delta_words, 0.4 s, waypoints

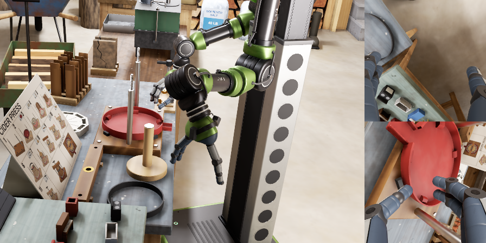R -28 798 1766, -54 69 -48, -52 -72 -46, 31, tips 0 -29 147, 12 20 147, -12 19 147. L 98 694 1129, 0 100 0, 77 0 -64, 126, tips 0 75 145, 12 -74 147, -12 -74 147. Base. Camera 905, 4 44 90, 100 -8 0

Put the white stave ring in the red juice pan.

R up 18 tipaway 0 close 8t500507499i500499500m500499500 L right 0 B500500500
